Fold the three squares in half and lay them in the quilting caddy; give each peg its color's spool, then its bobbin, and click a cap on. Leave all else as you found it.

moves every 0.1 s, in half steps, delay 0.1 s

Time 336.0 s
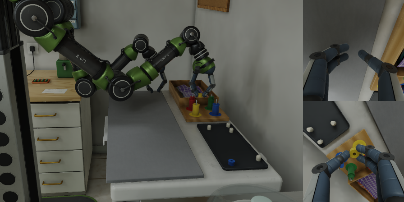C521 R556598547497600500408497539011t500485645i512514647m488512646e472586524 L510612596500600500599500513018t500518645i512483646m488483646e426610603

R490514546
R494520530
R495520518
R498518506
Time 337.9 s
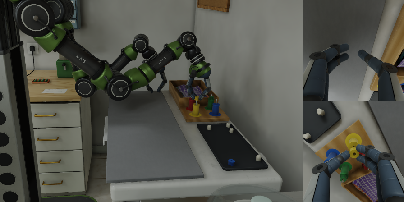C521 R555605554498600500408498539011t500485645i512514647m488512646e470587528 L510612596500600500599500513018t500518645i512483646m488483646e426610603

R498514500
R498518500
R498522500
R498520498
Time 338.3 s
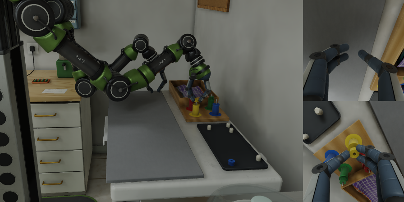C521 R555608555498600500408498539011t500485645i512514647m488512646e469587527 L510612596500600500599500513018t500518645i512483646m488483646e426610603

R498514498
hold
hold
hold
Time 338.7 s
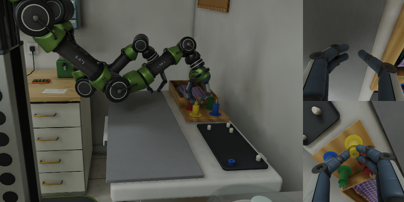C521 R555610554498600500408498539011t500485645i512514647m488512646e468588527 L510612596500600500599500513018t500518645i512483646m488483646e426610603

Rt500505498i500493498m500495498
Rt500502499i500498499m500498499
Rt500499500i500501500m500501500
Rt500498500i500502500m500503500
Rt500498500i500503500m500503500
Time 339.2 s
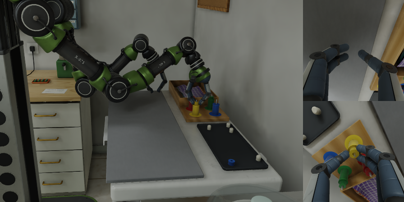C521 R555610554498600500408498539014t500483645i512515647m488513647e468588527 L510612596500600500599500513018t500518645i512483646m488483646e426610603

hold
hold
Ri500501500m500502500
Rt500497500i500503500m500505500
Ri500503500
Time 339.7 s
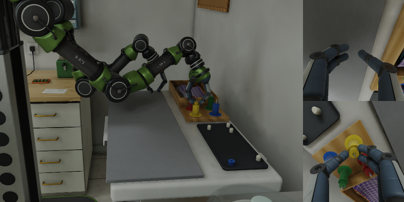C521 R555610554498600500408498539018t500482645i512517647m488516646e468588527 L510612596500600500599500513018t500518645i512483646m488483646e426610603

hold
hold
Rt500498500i500502500m500502500
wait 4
R498492500
R498482500
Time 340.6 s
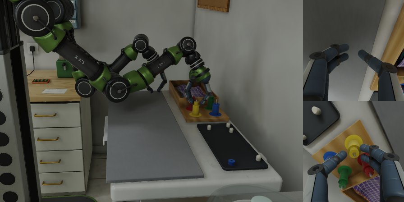C521 R555610554498600500408498539027t500477645i512521647m488522647e468588527 L510612596500600500599500513018t500518645i512483646m488483646e426610603

R498472500
R498468500
R496468498
R498472498
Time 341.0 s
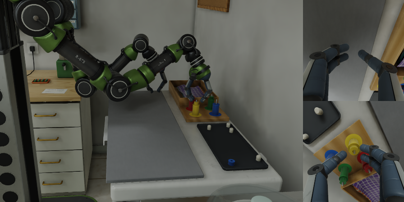C521 R555607555498600500408498539027t500477645i512521647m488522647e469587527 L510612596500600500599500513018t500518645i512483646m488483646e426610603

R498480500
hold
hold
hold
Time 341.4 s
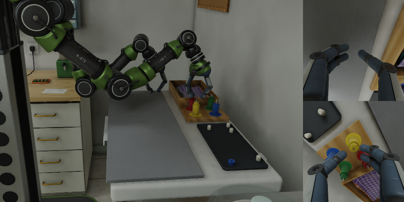C521 R555603555498600500408498539027t500477645i512521647m488522647e470586528 L510612596500600500599500513018t500518645i512483646m488483646e426610603

R499496488
R501494474
R504492458
R507492448
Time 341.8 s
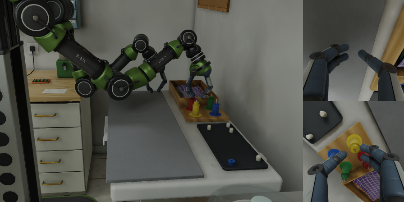C521 R555603552498600500408498539027t500477645i512521647m488522647e470586527 L510612596500600500599500513018t500518645i512483646m488483646e426610603

R509492438
R510494428
R513496417
R513498409
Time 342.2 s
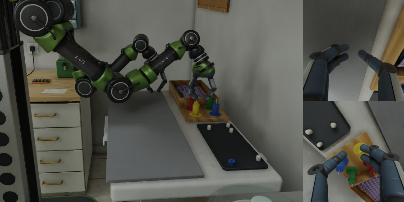C521 R557602542498600500408498539027t500477645i512521647m488522647e471587523 L510612596500600500599500513018t500518645i512483646m488483646e426611603

R513498399
R514498393500500498500
R516500387
R516500383
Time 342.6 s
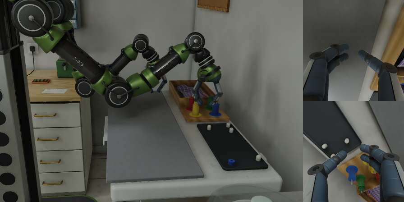C521 R560602525498600500408498539027t500477645i512521647m488522647e472589515 L510612596500600500599500513018t500518645i512483646m488483646e426611603

R519500379
R517500379
R517502379
R516502381500502498500
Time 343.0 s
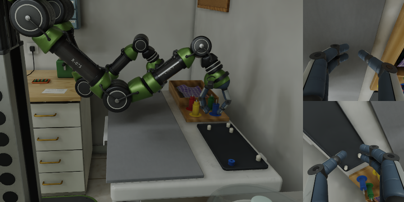C521 R564602503498600500408498539027t500477645i512521647m488522647e474589503 L510612596500600500599500513018t500518645i512483646m488483646e426611603

R516502383
R516502387
R516502395500500498500
R513504401
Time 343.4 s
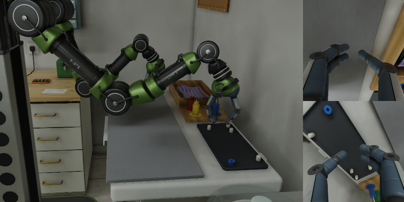C521 R566603486499600500408499539027t500477645i512521647m488522647e475588496 L510612596500600500599500513018t500518645i512483646m488483646e426611603

R513516409
R511528414
R510542424
R508552434
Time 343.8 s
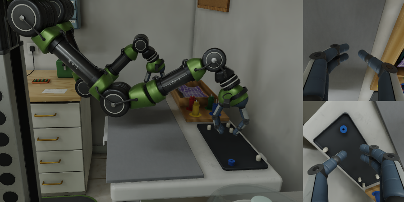C521 R569606470499600501408499539027t500477645i512521647m488522647e476587489 L510612596500600500599500513018t500518645i512483646m488483646e426611603

R507554450
R504554466
R501548478
R499544488
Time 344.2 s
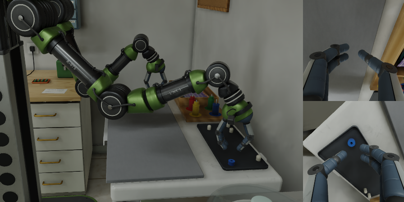C521 R571615462499600501408499539027t500477645i512521647m488522647e475587485 L510611596500600500599500513018t500518645i512483646m488483646e426611603

R498538494
R498534498500500498500
R498528500
R498524502
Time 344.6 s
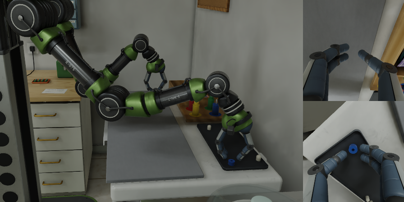C521 R571622460500600500408499539027t500477645i512521647m488522647e473589484 L510612596500600500599500513018t500518645i512483646m488483646e426611603

R498518502
R498514502
R498510502
R498508502
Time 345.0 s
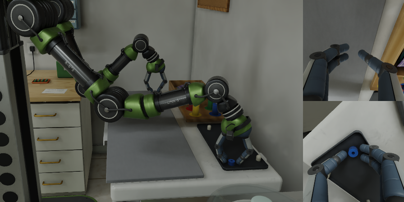C521 R571626460500600501408500539027t500477645i512521647m488522647e472590484 L510612596500600500599500513018t500518645i512483646m488483646e426610603

hold
hold
Rt500504500i500495500m500496500
Rt500505500m500495500
Ri500494500
